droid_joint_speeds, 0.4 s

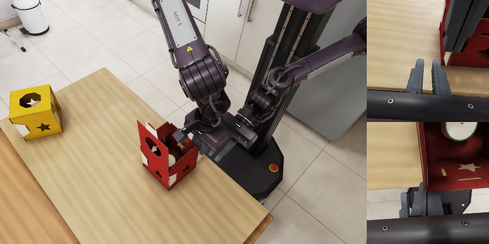R joints 63 -1 -93 65 -76 -23 154, 427 62 854, 0 -1 -100, 0 -100 1, 0. L joints -34 -1 -25 99 24 -4 -5, 397 93 825, 86 -1 -50, -1 -100 0, 12. Torso joints 844. Base. Camera 763 289 1495, -45 -41 -79, -72 70 5

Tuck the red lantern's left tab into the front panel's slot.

[0.00, 0.00, 0.00, 0.00, 0.00, 0.00, 0.00, 1.00, 0.02, -0.06, -0.05, -0.05, 0.05, 0.03, -0.05, 0.89, 0.000, 0.000, 0.000, 0.000]
